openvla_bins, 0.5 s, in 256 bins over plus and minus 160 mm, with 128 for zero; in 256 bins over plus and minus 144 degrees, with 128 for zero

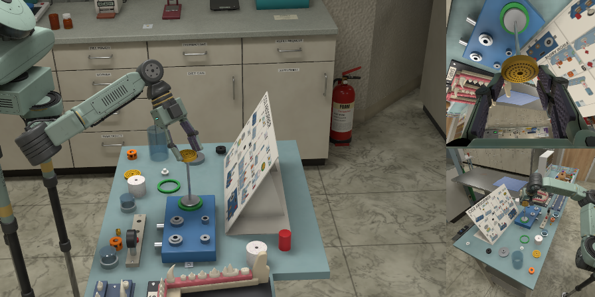R -104 5 1705, 43 90 12, 75 -42 51, 54. Base. Camera 1090, -3 -86 -50

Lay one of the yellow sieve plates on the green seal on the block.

129 167 151 128 128 128 109 128 128 128
